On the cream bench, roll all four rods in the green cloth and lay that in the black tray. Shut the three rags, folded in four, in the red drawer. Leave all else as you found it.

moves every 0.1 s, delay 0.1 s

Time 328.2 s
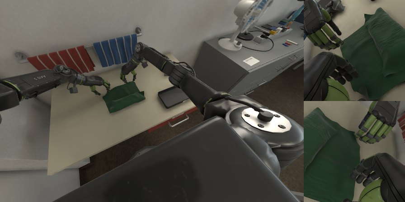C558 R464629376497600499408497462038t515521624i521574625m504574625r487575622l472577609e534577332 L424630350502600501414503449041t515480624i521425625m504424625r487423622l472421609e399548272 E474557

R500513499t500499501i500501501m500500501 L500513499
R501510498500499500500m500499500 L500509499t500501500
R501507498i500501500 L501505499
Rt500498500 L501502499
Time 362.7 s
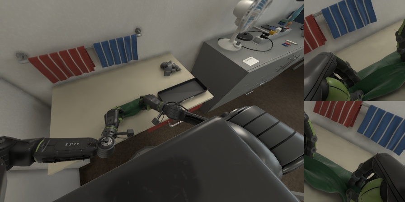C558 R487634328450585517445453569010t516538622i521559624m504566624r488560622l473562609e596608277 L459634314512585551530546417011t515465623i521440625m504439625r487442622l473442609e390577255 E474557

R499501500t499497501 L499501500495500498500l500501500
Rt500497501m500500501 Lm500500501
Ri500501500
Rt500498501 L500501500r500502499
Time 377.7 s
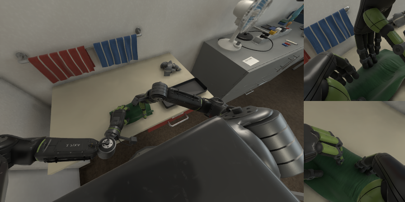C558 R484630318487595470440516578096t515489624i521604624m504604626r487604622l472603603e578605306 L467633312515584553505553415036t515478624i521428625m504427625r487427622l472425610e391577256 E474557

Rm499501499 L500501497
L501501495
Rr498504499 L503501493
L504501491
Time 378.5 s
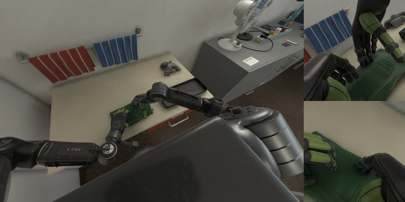C558 R484630318487595470440516578096t515489624i521604624m503605625r488605622l472603603e578605306 L470633307515584553505553415036t515478624i521428625m504427625r487427622l472425610e391579255 E474557

L506501486t501507500
Rr498504498 L506502486e502512492
L505502488e501513489
L504501489e501511490
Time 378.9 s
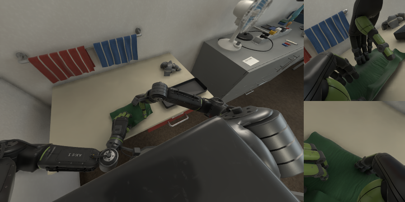C558 R484630318487595470440516578096t515489624i521604624m504605625r488605622l472603603e578605306 L472633301515584553505553415036t515478624i521428625m504427625r487427622l472425610e392583253 E474557

L503501491t500508501e501508494
L502501494
Rr498504500
Lt499509501
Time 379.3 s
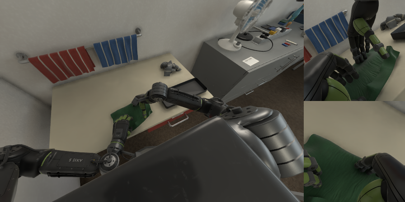C558 R484630318487594470440516578096t515489624i521604624m504605625r487605621l472603603e578605306 L473633298515584553505553415036t516478624i521428625m504427625r487427622l472425610e393587251 E474557

hold
hold
Lt499509501
Lt499509502
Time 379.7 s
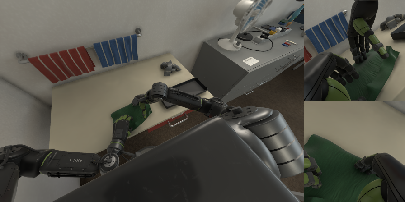C558 R484630318487594470440516578096t515489624i521604624m504605625r488605622l472603603e578605306 L473633298515583553505553415036t515478624i521428625m504427625r487427622l472425610e393587251 E474557

hold
L500500498
L500496496500500501500t499510501
L499490495
L492481496t500507500
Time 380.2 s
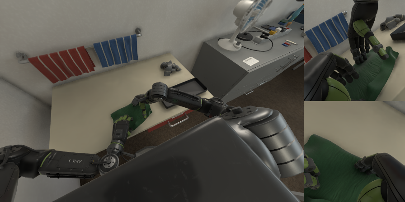C558 R484630318487595470440516578096t515489624i521604624m504605625r487606622l472603603e578605306 L474632297514584553504553415041t514484626i521428625m504427625r487427622l472425610e393587251 E474557

L482475499500501500500t501496499e481476492
L471477500500503500500t501493499e470465480
R500502500r499503499 L464482500500506501500t501493499e464464458
L466488499499511502500t500496499e467466445
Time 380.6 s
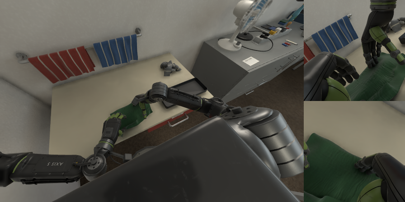C558 R484630318487595470440516578096t515489624i521604624m504605625r487606622l472603603e578605306 L464623296515584552501553415040t515482625i521428625m504427625r487427622l472425610e385577246 E474557

Rr499502499 L471492498499515503500e474466445
L476495498499516503500
L480496498499517502500
L483497499499517502500
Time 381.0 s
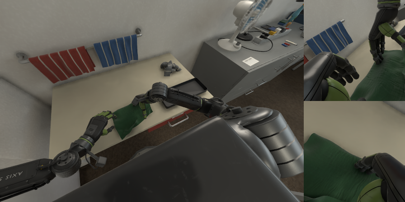C558 R484630318487595470440516578096t515489624i521604624m504605625r487606621l472603603e578605306 L452620296523585547481551416037t515479624i521428625m504427625r487427622l472425610e374563224 E474557

L483498501500517502500
Rr499501500 L484498503500517501500
L484499505500516501500
L487500505500513501500
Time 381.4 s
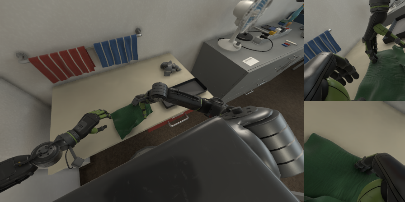C558 R484630318487595470440516578096t515489624i521604624m504605625r487606621l472603603e578605306 L445619296532586540459551424037t515479624i521428625m504427625r487427622l472425610e372556212 E474557

Rr499501500 L488502504500511501500
L489502504500510501500
L487502506501510501500
Rr499502500 L485502510503513500500
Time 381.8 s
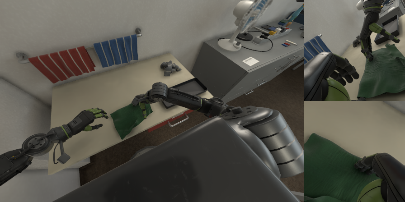C558 R484630318487595470440516578096t515489624i521604624m504605625r487605621l472603603e578605306 L440620298537586535446550432037t515479624i521428625m504427625r487427621l472425610e373564205 E474557

L483504513504516499500e506525508
L483506514504516498500
Rr499502500 L484507514504515498500
L486506514504514499500
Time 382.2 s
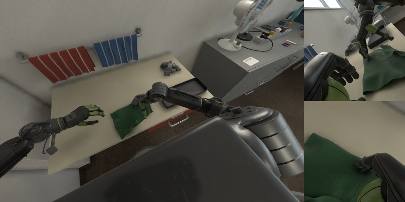C558 R484630318487595470440516578096t515489624i521604624m504605625r487605622l472603603e578605306 L432623303546584530434555449037t515479624i521428625m504427625r487427622l472425610e376574208 E474557

L490506512504511499500
Rr499503500 L493505508503508499500
L496503505501505499500
hold
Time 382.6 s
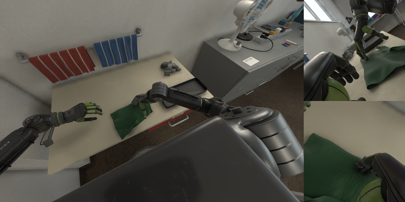C558 R484630318487595470440516578096t515489624i521604624m504605625r488605622l472603603e578605306 L428625308552581527428559462037t515479624i521428625m504427625r487427622l472425610e378579217 E474557

hold
L501499500500500501500
Rr499503499 L500499500
hold
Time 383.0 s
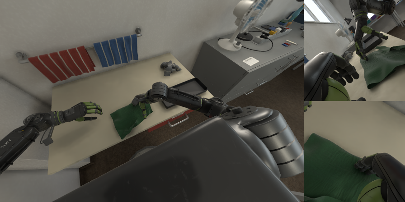C558 R484630318487595470440516578096t515489624i521604624m504605625r487605622l472603603e578605306 L428625308552581527428558463037t515479624i521428625m504427625r487427622l472425610e378580218 E474557

R501500500
R500496500r499503499
R499491501r499503499
R496486501
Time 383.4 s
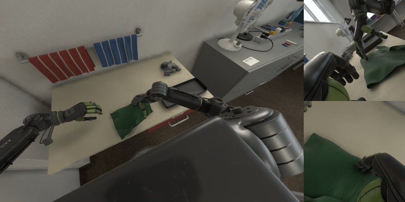C558 R484629318487594470440517578096t515489624i521604624m504605625r487607621l472603603e578605306 L428625308552581526428558463037t515479624i521428625m504427625r487427622l472425610e379580218 E474557

R492486500503501499500r501498500
R486491498510502499500
R482496495515503499500
R482497494516503500500 L501499499
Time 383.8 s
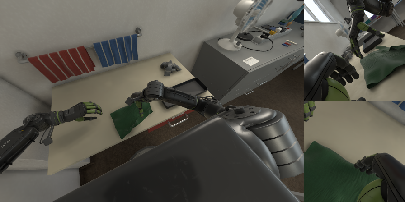C558 R479625318488597479442510581096t515489624i521604624m504605625r487606621l472603603e572606309 L428625308552581526428558463037t515479624i521428625m504427625r487427621l472425610e379580218 E474557

R483498493516503502500
R483499491515503503500
R483502488515502505500
R484506486514501507500
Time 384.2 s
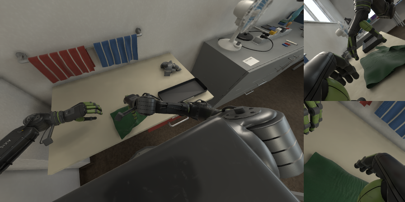C558 R471624316484599503445489583096t515489624i521604624m504605625r488606621l472603603e563610307 L428626308552581526428558463037t515479624i521428625m504427625r487427622l472425610e379580218 E474557

R489512486511500507500
R497518488507500505500e511505487
R507517491504500503500e517501491
R518509492
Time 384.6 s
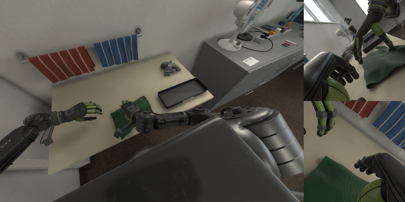C558 R467631311476596517447472580096t515489624i521604624m504605625r488606621l472603603e563614301 L428626308552581526428558463037t515479624i521428625m504427625r487427622l472425610e379580218 E474557

R525502493
R527500497
R527499503
R526499508
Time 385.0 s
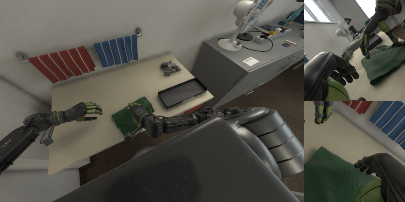C558 R477632309476595518448472580096t516489624i521604624m504605625r488606621l472603603e574613298 L428626308552581526428558463037t515479624i521428625m504427625r487427622l472425610e379580218 E474557

R525499512
R524500514e529479508
R522499516
R521499517
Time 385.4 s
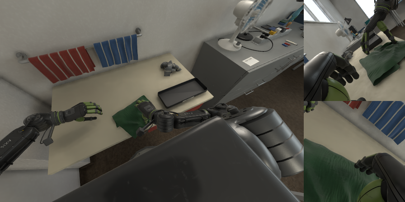C558 R488632315476595518448472580096t516489624i521604624m504605625r488606621l472603603e586605300 L428626308552581526428558463037t515479624i521428625m504427625r487427621l472425610e379580218 E474557

R520499518
R519499519
R519499517
R519497511t499500500
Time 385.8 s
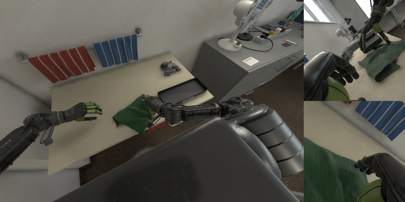C558 R496632323476595517448472580096t516489624i521604624m504605625r488606621l472603603e597595302 L428626308552581526428558463037t515479624i521428625m504427625r487427621l472425610e378580218 E474557

R517495506
R513495502500499500500
R508496501
hold
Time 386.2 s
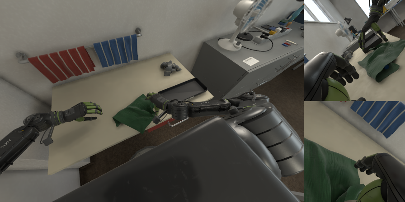C558 R502631326476595517447472580096t515489624i521604624m504605625r488606621l472603603e604587302 L428626308552581526428558463037t515479624i521428625m504427625r487427622l472425610e378580218 E474557

hold
hold
R501498500498500499500t500510501i500486501m500489500r500488500l500491504 L502497499500498500500t500498500i500501500r500504500l500504500
R501496502496500498500t500512501i500485501m500487500r500487500l500490505 L503495500500495501500t501487498i500506499m500503499
R500493504493499496500t500513500i500487500m500488500r500487500l500489505 L505492500499492501500t500496500i500502500m500501500
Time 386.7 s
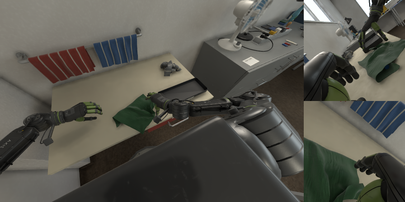C558 R503630326476596516447473580096t515491624i521601625m504603625r488603621l472601604e605586302 L428625308552581527428558462037t515479624i521428625m504427625r487427621l472426610e378580218 E474557

R500492506491497495500t500510500i500489500m500488500r500487500l500487502 L507491500499489502500t501485496i500508498m500505499
R501489510491493495500t500511500i500488500m500488500r500487500l500488501 L508490501498487503500t500501500i500500501m500500501
R501486512493490496500t500514500i500488500m500488500r500487500l500489500 L509489501498486503500t501491498i500505499m500502500
R501485513497488497500i500495500m500489500r500495500l500498499 L511490501498485503500t499504502i500498501m500499501
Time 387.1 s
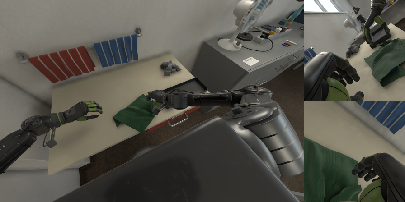C558 R503627328482598503441487580063t515507625i521583626m504586625r488585621l473582610e604581308 L430622309544584532433555450020t516467622i521434624m504431624r487430621l472429610e377576213 E474557

R501487511500486499500t500503500i500496500m500495500r500495500l500498500 L512492501498485503500t499507502i500498500m500501500
R501492508502488500500t500502500m500496500r500497500 L509495501499488502500t499509502i500496501
R501495505502492500500m499500500 L507497501499491501500
R501496503501494500500t501510498i500495499m500498499 L508499501499493501500
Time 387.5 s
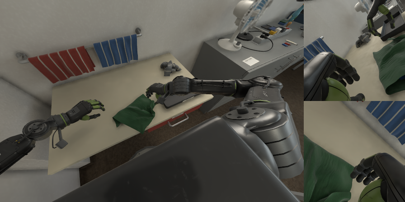C558 R503622333485599499427490568046t515515625i521576625m504577625r488577621l473578609e605573310 L434619310533586538443551435027t515473624i521432625m504431625r487431621l472429610e374569211 E474557

R501496503501494500500t500503500i500498500m500499500 L508498501499494501500
R501496503502494499500i500501500 L509497501499495500500
R500497503502494499500t499497501 L513497501500495498500
R500497503501494500500t500498500e500499500 L508499499499494500500e501455535
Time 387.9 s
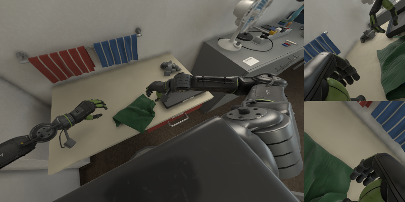C558 R504621335486599499421489560039t515520624i521573625m504575625r488576621l473578609e606571311 L438619310529587540449549430029t515475624i521431625m504431625r487431621l472429610e372557218 E474557

R501497503501494500500e501493502 L500500498498494502500e504458531
R501497503501494500500 L499499499499494502500
R500496503501494500500 L503500499498493502500
R500496505502491500500 L508500499498491501500e507487522
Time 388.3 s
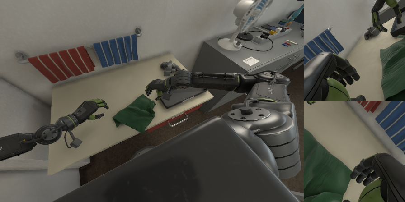C558 R504620336486599499416488552042t515518624i521575625m504575625r488576621l473578609e606568312 L439618310525588541455548425029t515475624i521431625m504431625r487431621l472429610e373542230 E474557

R501496508503487500500 L513499500497487501500e509491526
R500496511503485501500 L517500500496485502500e511494531
R500496513502485502500 L518500500496485502500e513500532
R500497514502485502500 L518499500496485501500e513505530
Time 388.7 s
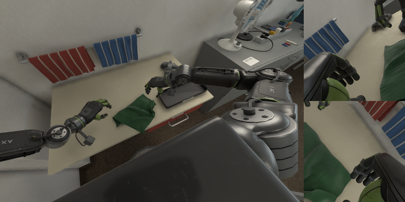C558 R504619340486599500408487536042t515518624i521575625m504575625r488576621l473578609e606566313 L444619311515590541469543416029t515475624i521431625m504431625r487431621l472429610e377537242 E474557

R499497514502484503500 L518499499496485500500e513511528
R498497514503484504500 L519499499496484500500e514519528
R498498514503485504500 L520499499496484500500e516521529
R498499514503486504500e495506504 L519499499496486500500e517523526
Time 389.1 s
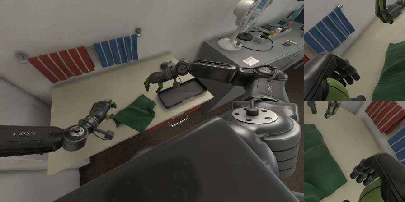C558 R503618347481598499403481513042t515518624i521575625m504575625r488576621l473578609e603567315 L451619311505593537489538408029t515475624i521431625m504431625r487431621l472429610e383542254 E474557

R498498513502488504500e490509506 L516499499496488500500e517519523
R498498510502490503500e491508505 L512499499497490500500
R498499505501493503500 L509499499498493500500
R499498502 L505499498
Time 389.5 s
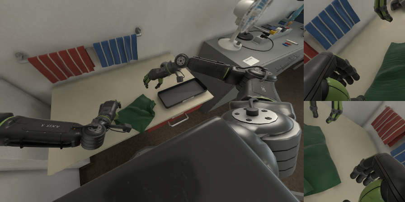C558 R502618353475597498403475495042t515518624i521575625m504575625r488576621l473578609e599570317 L458619310498595532506532405029t515475624i521431625m504431625r487431621l472429610e390549264 E474557

R499499500501499500500
hold
hold
hold
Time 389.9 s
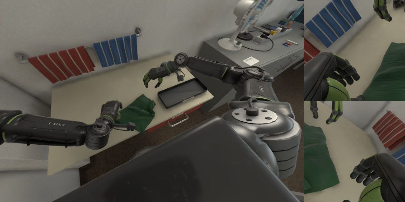C558 R502617354474597498404474491042t515518624i521575625m504575625r488576621l473578609e598571318 L460619310498595531509531405029t515475624i521431625m504431625r487431621l472429610e392550266 E474557

hold
B497499500
B487497500
B472494500
